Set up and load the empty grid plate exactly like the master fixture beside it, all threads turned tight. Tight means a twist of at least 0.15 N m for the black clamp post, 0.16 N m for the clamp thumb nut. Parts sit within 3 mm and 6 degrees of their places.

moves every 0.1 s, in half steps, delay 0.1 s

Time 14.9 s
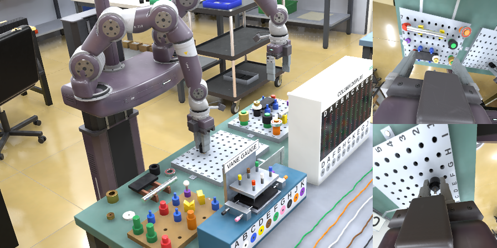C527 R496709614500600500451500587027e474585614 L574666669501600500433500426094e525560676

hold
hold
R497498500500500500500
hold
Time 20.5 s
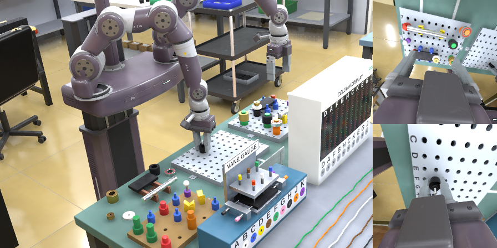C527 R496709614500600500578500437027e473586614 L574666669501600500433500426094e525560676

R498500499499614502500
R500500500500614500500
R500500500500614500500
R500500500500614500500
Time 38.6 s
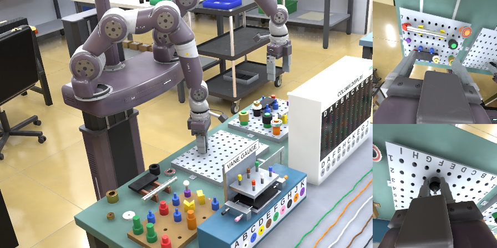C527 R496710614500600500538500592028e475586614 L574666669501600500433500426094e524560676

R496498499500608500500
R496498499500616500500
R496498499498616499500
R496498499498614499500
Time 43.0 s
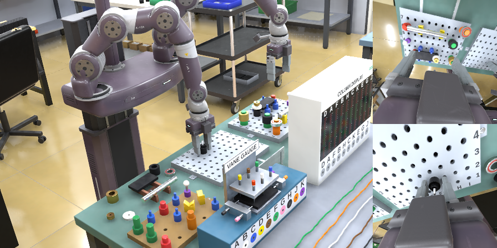C527 R496710614501600499440500420038e475586614 L574666669501600500433500426094e524560676

R498498499502386501500
R497498500500386500500
R497498500500386500500
R497498500500388500500
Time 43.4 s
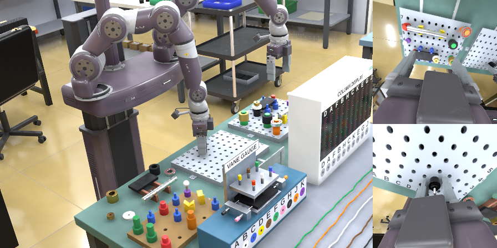C527 R496710614501600500513500401038e475586614 L574666669501600500433500426094e524560676

R497500500500386500500
R497500500500386500500
R498498499500388500500
R498498499500388500500
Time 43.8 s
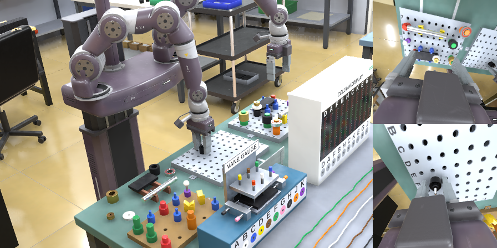C527 R496711614501600500584500446038e475586614 L574666669501600500433500426094e524560676

R496498499500386500500
R496498499500384500500
R497498500500388500500
R497498500500386500500
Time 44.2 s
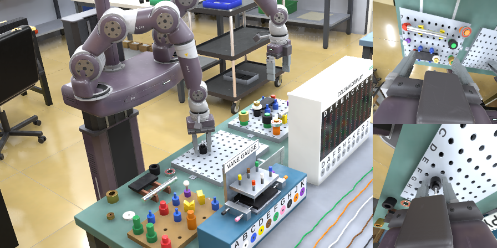C527 R496710614500600500595500530038e475586614 L574666669501600500433500426094e524560676

R497498500500386500500
R497500500502388501500
R498500499502392501487
R498498499501426498500
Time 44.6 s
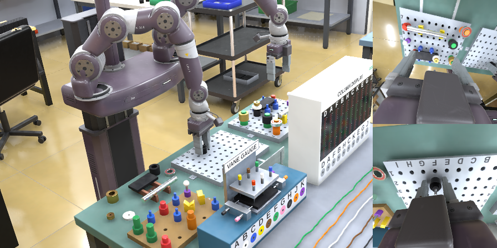C527 R496711614499600500539500592029e475586614 L574666669501600500433500426094e524560676

R496498499501470498500
hold
R494498498500504500500
R494498498500542500496
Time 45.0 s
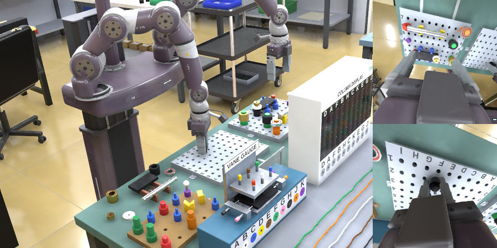C527 R496711614500600500527500596028e475586614 L574666669501600500433500426094e524560676

R494498498500588500500
R496498499500610500500
R496498499500616500500
R496498499500618500500
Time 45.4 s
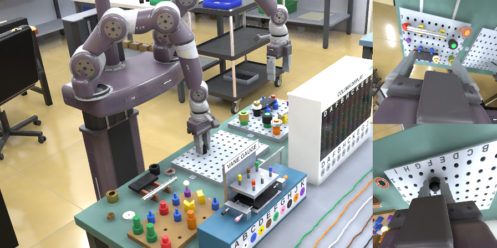C527 R496711614500600501585500552027e475586614 L574666669501600500433500426094e524560676

R496498499500616500500
R494498498498616499500
R494498498498616499500
R496498499500616500500
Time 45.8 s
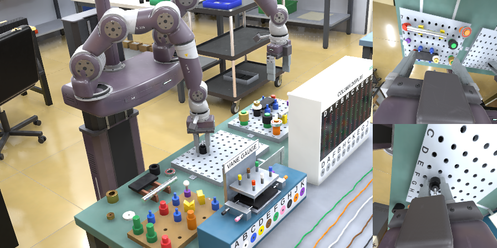C527 R496711614501600501595499468027e475586614 L574666669501600500433500426094e524560676

R496498499500616500500
R496498499499616502500
R494498498499616502500
R494498498500614500500
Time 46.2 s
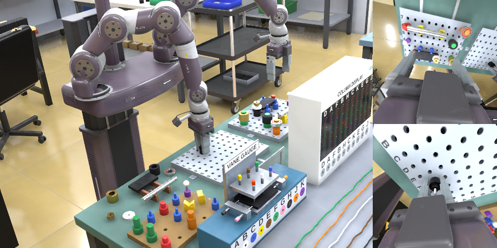C527 R496711614501600500535500406027e475586614 L574666669501600500433500426094e524560676

R494498498499616502500
R494498498499614502500
R494498498499612502500
R494498498499614502500
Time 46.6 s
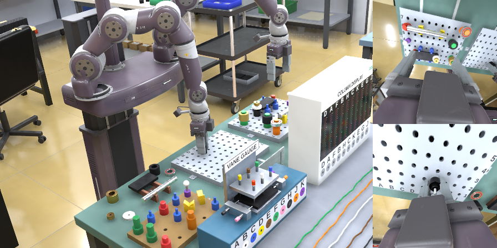C527 R496711614501600500450501413027e475586614 L574666669501600500433500426094e524560676

R494498498499614502500
R494498498499614502500
R494498498499612502500
R494498498500616500500
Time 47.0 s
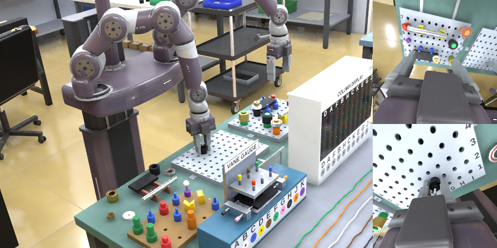C527 R496711614501600499402501482027e475586614 L574666669501600500433500426094e524560676

R494498498500616500500
R494498498499614502500
R494498498500614500500
R494498498500616500500
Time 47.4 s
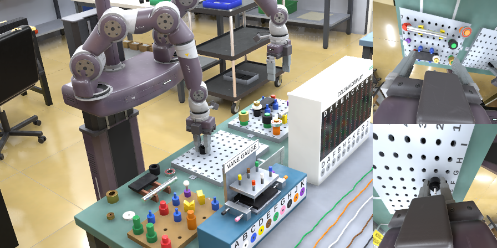C527 R496711614501600499424501565027e474587614 L574666669501600500433500426094e524560676

R494498498500610500500
R494498498500574500500
R494498498500530500500
hold
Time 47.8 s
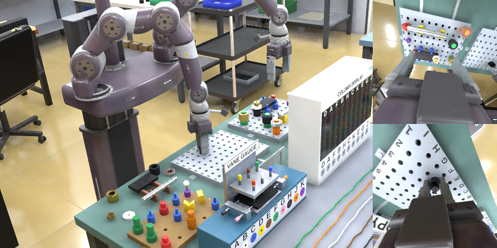C527 R496711614500600500469501595027e474587614 L574666669501600500433500426094e524560676

hold
R497498500
hold
hold
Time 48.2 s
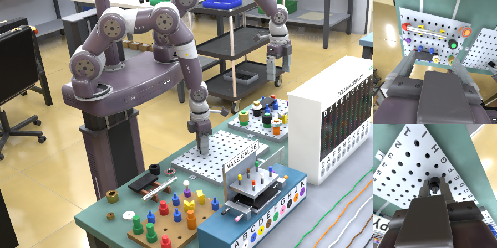C527 R496711614500600500470501595027e474587614 L574666669501600500433500426094e524560676

hold
R496498499500500500510
hold
hold
R498498499500470500500
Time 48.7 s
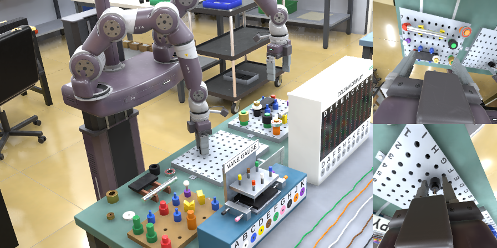C527 R496711614500600499470501595037e474587614 L574666669501600500433500426094e524560676

R498498499500424500500
R496498499500396500500
R496498499502388501500
R498498499502388501500
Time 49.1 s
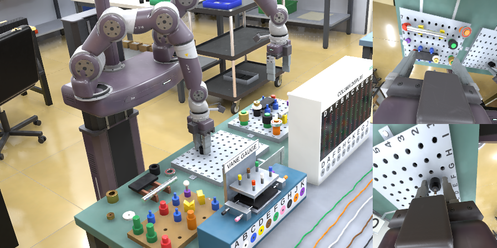C527 R495711614500600499421501562037e474587614 L574666669501600500433500426094e524560676

R498500499500390500500
R497500500500390500500
R497498500500390500500
R497498500500390500500
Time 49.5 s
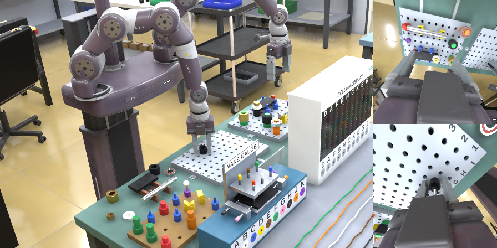C527 R496711614500600499402500481037e474587614 L574666669501600500433500426094e524560676

R497498500500392500500
R497498500500390500500
R498498499502390501500
R498498499502388501500
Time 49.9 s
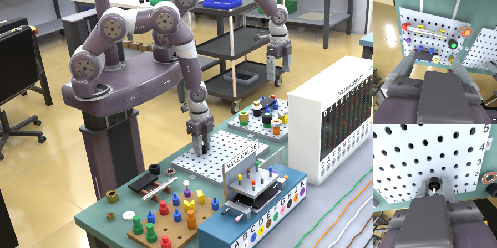C527 R495711614501600499450500413037e475586614 L574666669501600500433500426094e524560676

R497498500500390500500
R497498500500390500500
R497498500500390500500
R497500500500388500500
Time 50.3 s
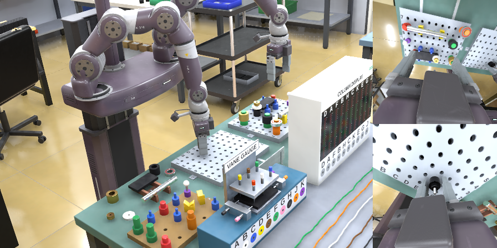C527 R496711614501600500532500405037e475586614 L574666669501600500433500426094e524560676

R497500500500388500500
R498498499500390500500
R497498500500390500487
R497498500500420500500
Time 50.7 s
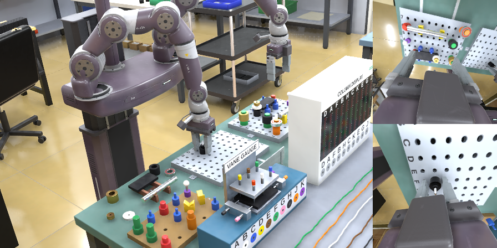C527 R496711614501600500593499462035e475586614 L574666669501600500433500426094e524560676

R496498499500466500500
hold
R496498499500500500496
hold
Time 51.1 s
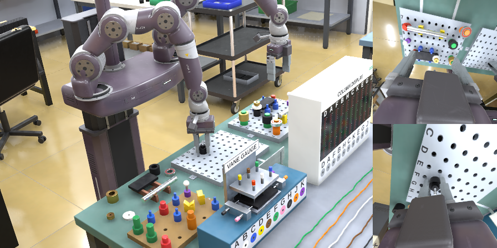C527 R496711614501600500599499488027e475586614 L574666669501600500433500426094e524560676

hold
R496498499500534500500
R496498499500566500500
R496498499500576500500
R496498499500574500500
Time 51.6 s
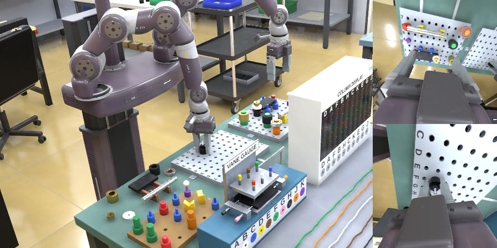C527 R496711614501600500590499457027e475586614 L574666669501600500433500426094e524560676

R497498500500486500500
hold
hold
hold
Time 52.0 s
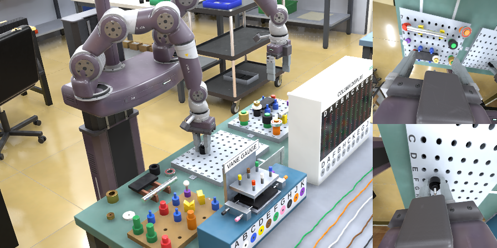C527 R496711614501600500590499456027e475586614 L574666669501600500433500426094e524560676

hold
R497498500500524500500
R497498500500548500500
R497498500500558500500
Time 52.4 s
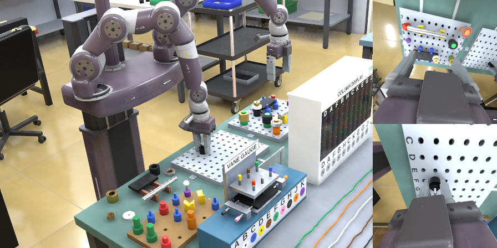C527 R496711614501600500581499441027e475586614 L574666669501600500433500426094e524560676

R498498499500554500500
R497498498500536500500
R498498499500516500500
hold
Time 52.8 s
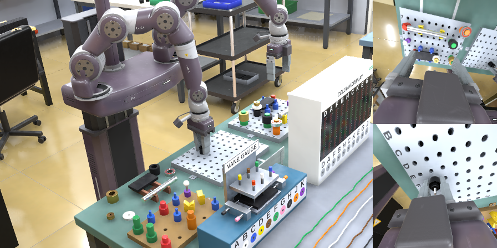C527 R496711614501600500564499423028e475587614 L574666669501600500433500426094e524560676

hold
R498498499500502500510
hold
hold
